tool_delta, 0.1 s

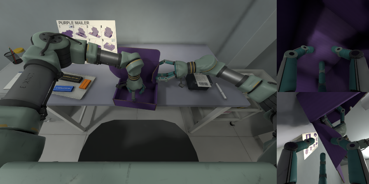R 109 396 429, -93 33 13, -35 -82 -46, 51, tips 0 -34 147, 29 16 147, -29 17 146. L -22 525 378, 0 100 0, -79 0 61, 52, tips 0 34 145, 29 -19 145, -28 -20 145. Base. Head 0 53. Camera 1291, 0 80 60, 100 0 0

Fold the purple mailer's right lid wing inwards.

R497501509500500500501t500500501i500501500m500500501 L503502510500501499508t500503501i504499502m495501502 B500500500
